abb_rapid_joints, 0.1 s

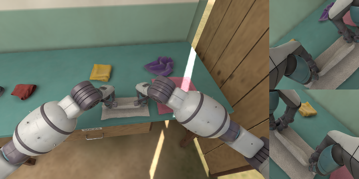R joints 44 38 -44 126 21 -84 42, 573 -90 842, -3 -1 -100, 97 24 -3, 0, tips 22 44 155, 31 63 155, 6 60 154. L joints 45 38 -45 126 22 -83 43, 573 84 845, -3 0 -100, -97 24 3, 0, tips 20 -49 154, 30 -69 155, 6 -66 155. Torso joints 492. Base. Head -6 52. Camera 183 -8 1451, 62 -6 -78, -10 -99 0
T_ROB_R: MoveAbsJ [44.0,37.8,-44.1,126.0,21.3,-83.5,41.8], vmax, fine, tool0;
T_ROB_R: g_MoveTo 0.0;
T_ROB_R: Set_thumb [21.8,43.6,154.6];
T_ROB_R: Set_index [31.1,63.2,155.1];
T_ROB_R: Set_middle [6.3,60.0,153.5];
T_ROB_L: MoveAbsJ [45.0,38.1,-45.2,126.0,22.2,-83.1,42.9], vmax, fine, tool0;
T_ROB_L: g_MoveTo 0.0;
T_ROB_L: Set_thumb [20.4,-48.8,154.1];
T_ROB_L: Set_index [29.7,-68.9,155.0];
T_ROB_L: Set_middle [6.1,-66.0,154.6];
Set_torso [491.5];
Set_base [0.0,0.0,0.0];
Set_head [-5.8,51.6];

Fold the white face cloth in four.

T_ROB_R: MoveAbsJ [43.5,37.8,-44.3,125.8,20.9,-83.0,41.9], vmax, fine, tool0;
T_ROB_R: Set_thumb [23.1,68.5,146.4];
T_ROB_R: Set_index [29.0,47.6,149.2];
T_ROB_R: Set_middle [6.4,56.0,151.2];
T_ROB_L: MoveAbsJ [44.5,38.2,-45.3,125.8,21.7,-82.5,43.0], vmax, fine, tool0;
T_ROB_L: Set_thumb [23.6,-72.4,145.5];
T_ROB_L: Set_index [29.0,-54.3,149.3];
T_ROB_L: Set_middle [6.5,-59.1,151.4];
Set_base [-0.1,0.0,0.0];
Set_head [-5.7,51.6];
